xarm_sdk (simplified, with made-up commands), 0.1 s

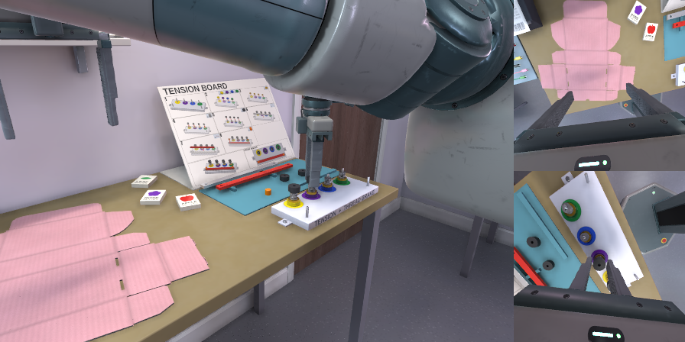R 443 -47 63, 0 0 -100, -85 53 -1, 36. L 471 474 271, 0 0 -100, 0 -100 0, 128. Base. Camera -106 539 380, 75 -56 -35, -60 -80 0
right.set_servo_cartesian([442.8, -46.5, 63.3, -179.7, -0.1, -122.0])
right.set_gripper_position(238)
left.set_servo_cartesian([470.9, 473.5, 270.5, 179.9, 0.1, 0.0])
left.set_gripper_position(850)
base.move(0.0, 0.0, 0.0)

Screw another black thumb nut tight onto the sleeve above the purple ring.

right.set_servo_cartesian([443.1, -46.8, 63.4, -180.2, -0.2, -85.2])
right.set_gripper_position(235)
left.set_servo_cartesian([470.8, 473.4, 270.6, 180.0, 0.0, 0.0])
